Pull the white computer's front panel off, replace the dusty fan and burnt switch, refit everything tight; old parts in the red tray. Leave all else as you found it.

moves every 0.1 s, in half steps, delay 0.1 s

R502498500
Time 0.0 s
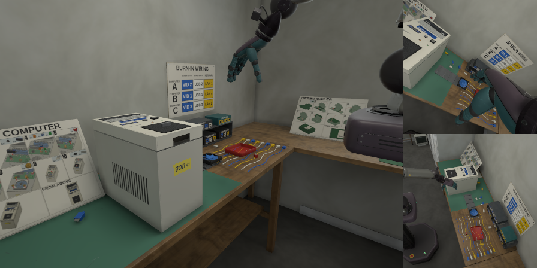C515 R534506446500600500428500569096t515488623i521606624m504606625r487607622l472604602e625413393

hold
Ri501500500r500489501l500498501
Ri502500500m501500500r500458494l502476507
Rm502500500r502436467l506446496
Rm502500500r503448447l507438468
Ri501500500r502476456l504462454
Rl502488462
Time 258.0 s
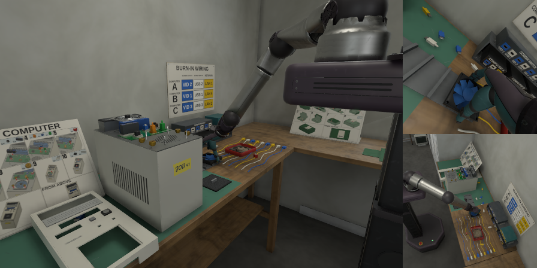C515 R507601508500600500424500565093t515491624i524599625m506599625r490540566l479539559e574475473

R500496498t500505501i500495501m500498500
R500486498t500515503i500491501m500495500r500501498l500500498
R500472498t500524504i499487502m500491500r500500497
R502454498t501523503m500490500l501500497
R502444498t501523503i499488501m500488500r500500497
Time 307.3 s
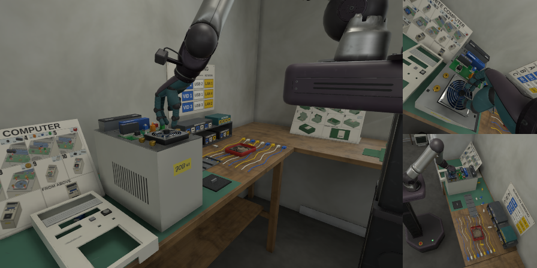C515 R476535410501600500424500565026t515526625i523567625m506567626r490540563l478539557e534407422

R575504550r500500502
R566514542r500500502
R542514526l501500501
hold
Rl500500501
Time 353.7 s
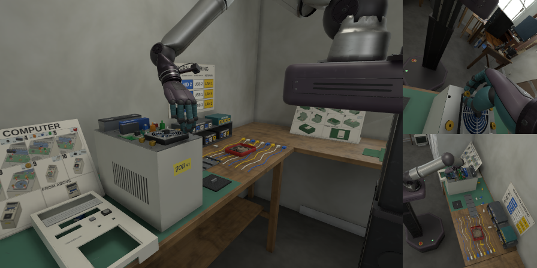C515 R486540409500600500551500414012t515532624i524558626m507558625r490540566l479538559e532428444

R504500501500602500500t502516496i499496498m499494498r500500497l501500497
R506498501500628502500t501513496m500496498l501501497
R506498499500646502500t503513496i499495498m500496498r500500497e588452519
R506498499500654502500t504514496i498494498m500495498r500500497l501501498
R504498499500658500500t506515496l500500498
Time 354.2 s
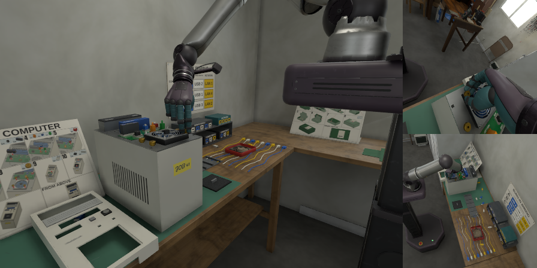C515 R486541409500600501472500404007t511535624i524558625m506556625r490540562l479540556e546421448

R506498499498656500500t507515495r500500497l500500498
R508498499498654500500t509514496m500498499l500500498
R509498497500654502500i499494497r500501497l500501498
R511498496500652500500t512513496i499493497l500501498e522556550
R512498492500652500500t508512496i499494498m500497499r500501498
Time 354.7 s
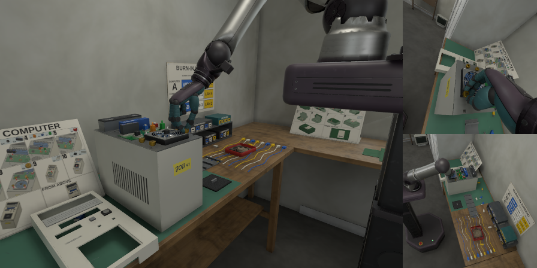C515 R486541410500600500403500476001t507539623i524557624m506553623r490541558l479540552e557421453

R512498492500654500500r500501498l500501499
R510496490500656500500l500501499e390568493
R506496489502658500500r500501499e365566470
R504496490502658500500r500501499e360566453
R504496490504658501500i499494498e369566449
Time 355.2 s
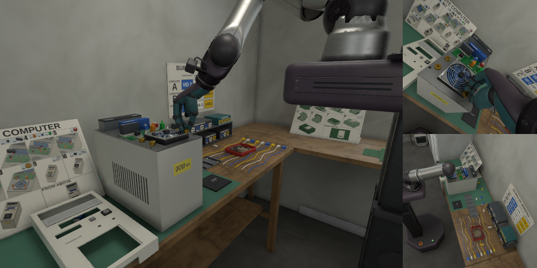C515 R486541411499600499432501573000t508547620i523556624m506554624r490542556l478542551e540434454

R504498489502658498500e385568450
R502498486502658498500t508503500r499501500e406568457
R500498486500658498500e424550456
R498500486500658498500e442536461
R496498487500658500500m499491496
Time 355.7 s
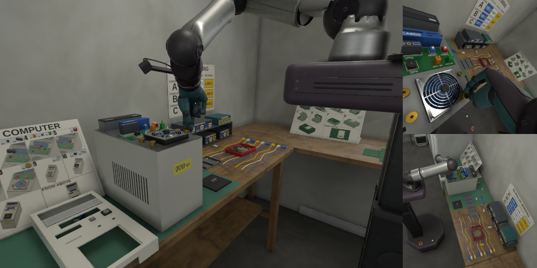C515 R488541411500600500531500595000t509551619i523553624m507558626r490543556l478542551e523445446

R494498489500660500500
R492498490500660502500
R491498492500660502500
R491498494500660502500
R490498496500660502500e552530554
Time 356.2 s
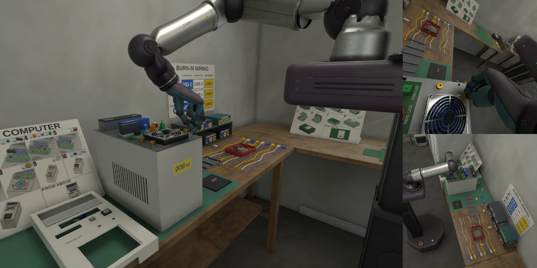C515 R488541410500600501598500518000t511555617i523553623m506560627r490543556l478542551e523451448

R490498498500658502500t505495503e572536567
R490496498498644502500e580530567
R490496500498624502500e576518556
R490496500498586502500e558506539
hold
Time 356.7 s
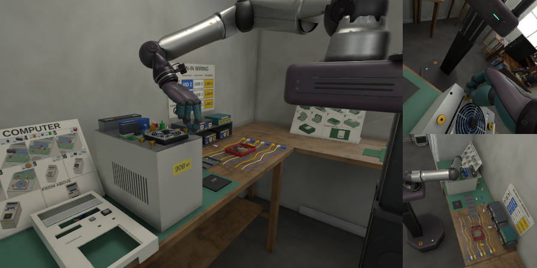C515 R488541409501600500575500434000t514556617i523553624m506561627r490543556l478542551e537455460

R489496502500522502500
hold
R494502501m499488495
Rt501487507i500500502m500491498r501497510l501497509
R502500500500500500500i501501502
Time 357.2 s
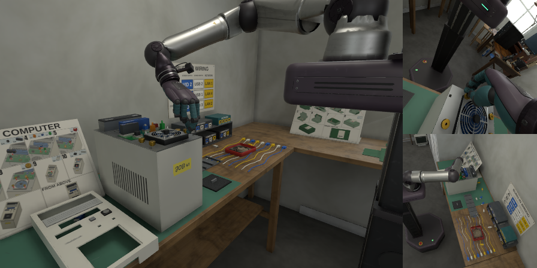C515 R487540409501600500568499427000t514555618i524554624m506560628r490542558l478541553e539455461

R502500500i501499502m500490498r500498508
Rt501487504i500499500m499492496
Rt501491503i500498500m499491496r500500499l500501498
Ri499498499m499491496r500500497
Rt501493503i500498499m499491496l501500497
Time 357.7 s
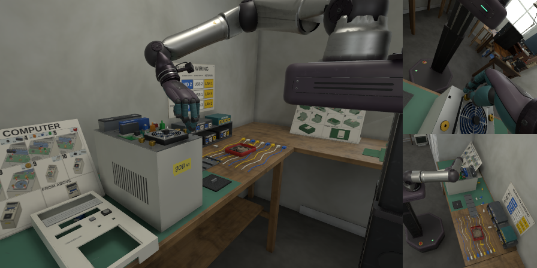C515 R488540409502600500568499427000t513553619i524553626m507558628r490540564l479539558e539455461

R498498502t502498502i499496499m499488495r500500497l500500497
R498492502t501492503i500499500m499491496r500500497l501500498
R500484502r500501498l500501498
R500480500
R502482498r500501499
